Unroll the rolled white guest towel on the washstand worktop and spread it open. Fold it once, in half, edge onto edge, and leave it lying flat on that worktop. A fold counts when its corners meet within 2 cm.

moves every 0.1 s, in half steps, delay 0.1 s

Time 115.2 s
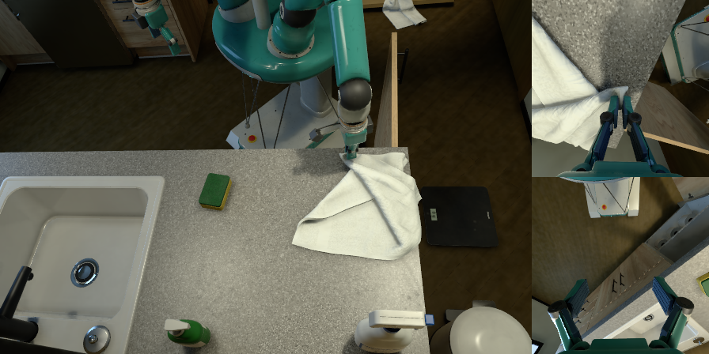C559 R402683467500600500565500424096e408622538 L524726392500600500482500598005e518628452

hold
hold
hold
hold
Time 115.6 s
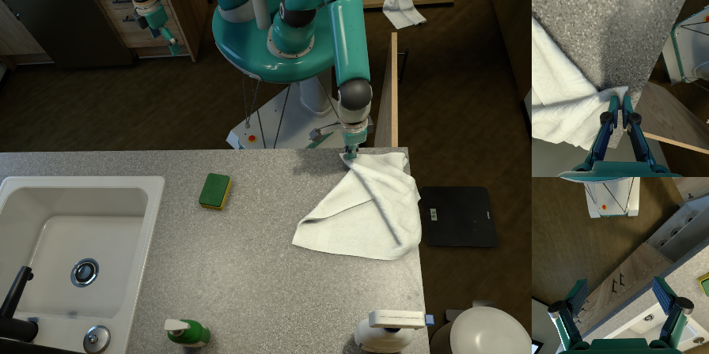C559 R402683467500600500565500424096e408622538 L524726392500600500482500598005e518628452

hold
L498500502
L484500501
L466500503
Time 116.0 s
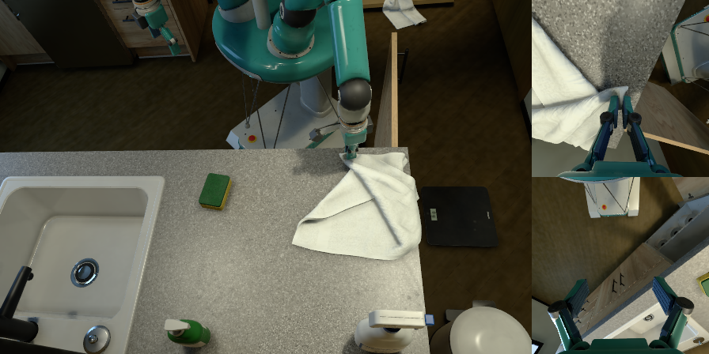C559 R402683467500600500565500424096e408622538 L523726392500600500482500598005e518628452

L446502504
L434502506
L442502506
L458502505
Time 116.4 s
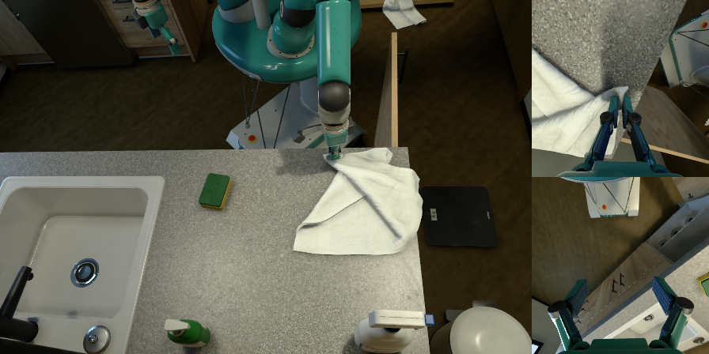C559 R402683467500600500565500424096e408622538 L511727393500600500482500598005e515627452

L478500501
hold
hold
hold
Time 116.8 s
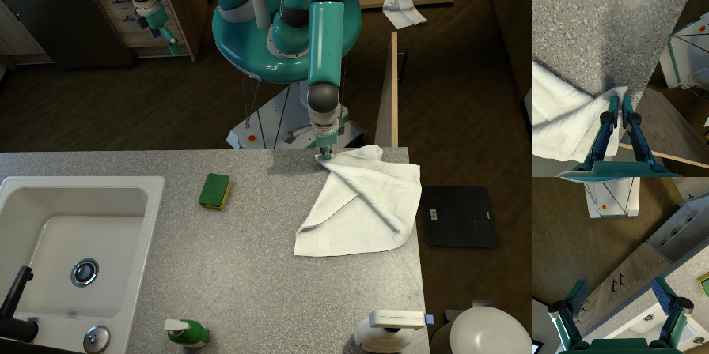C559 R402683467500600500565500424096e408622538 L507727394500600500482500598005e513627452

hold
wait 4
L500496502500500500513
hold
L500494500500500500521
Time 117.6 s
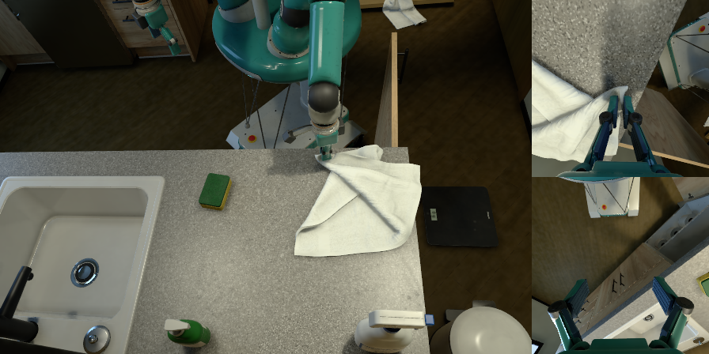C559 R402683467500600500565500424096e408622538 L507727394500600500482500598011e513627452

hold
L500492500
L500480500
L500464500
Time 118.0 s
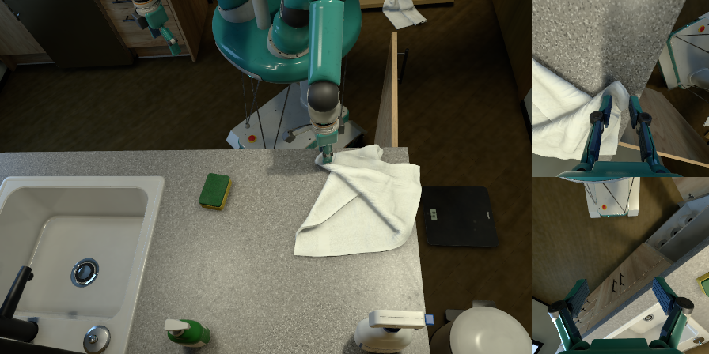C559 R402683467500600500565500424096e408622538 L507726394500600500482500598028e513627453

L500448498498504500500
L498438492498510500500
L495450482496518498500
L491468472494526496500
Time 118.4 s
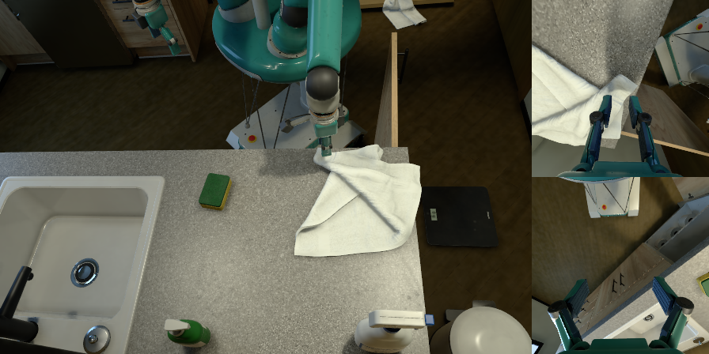C559 R402683467500600500565500424096e408622538 L507715392500600498487502599028e513624457

L489482464492532496500
L489490462492534496500
L487494462492534496500
L487494462492536496503
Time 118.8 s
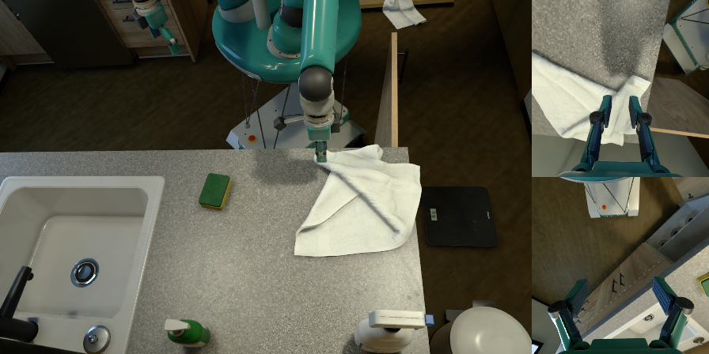C559 R402683467500600500565500424096e408622538 L504712384503600493512507599028e511625455

L489492462490536496500
L487492462490536498500
L487492462490536498500
L487492462490534496500
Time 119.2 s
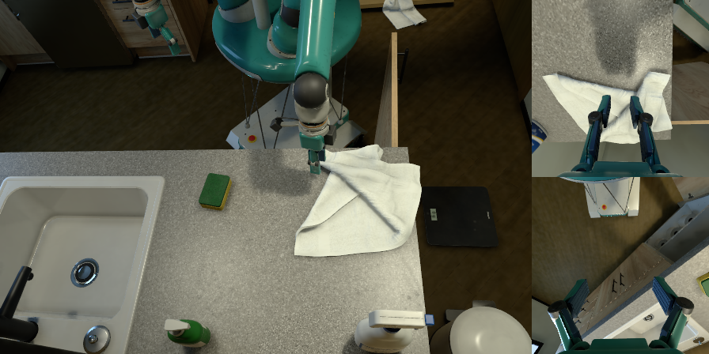C559 R402683467500600500565500424096e408622538 L501710376502599485539513591031e510627451

L487492462492534496500
L487492462492536496500
L489494462490536496500
L489494462490536496500
